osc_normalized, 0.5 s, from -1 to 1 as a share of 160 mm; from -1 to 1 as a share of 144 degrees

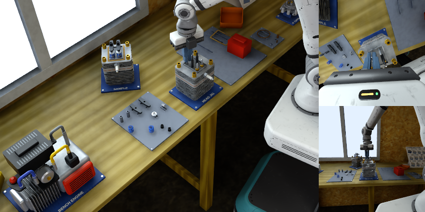R 499 169 158, 0 0 -100, -52 -85 0, 4. Base. Camera -150 1203 1247, 41 -53 -74, -83 -56 -6

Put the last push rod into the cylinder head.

[0.001, 0.001, -0.012, 0.000, 0.000, 0.000, 0.66, 0.000, 0.000, 0.000]
